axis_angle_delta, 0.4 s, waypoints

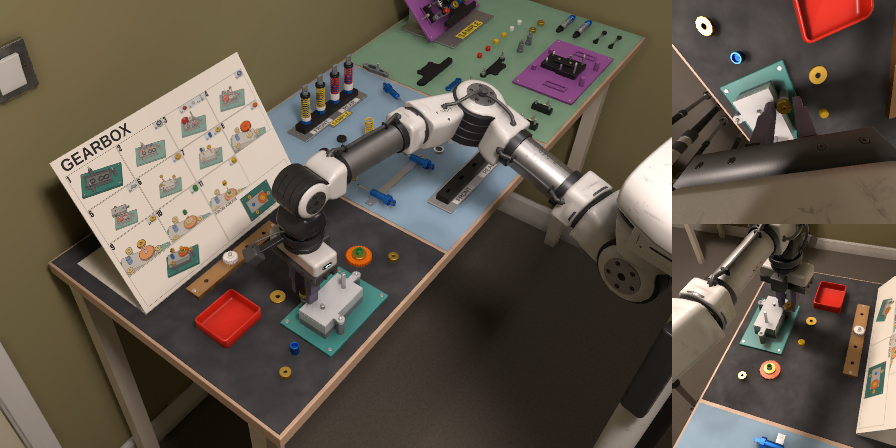R 600 382 61, 0 0 -100, 100 6 0, 25. Camera -7 815 952, 55 -45 -70, -64 -77 0

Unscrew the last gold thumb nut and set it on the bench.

position: 0.0 0.0 0.0; rotation: 0.00 0.00 -1.00 51.9
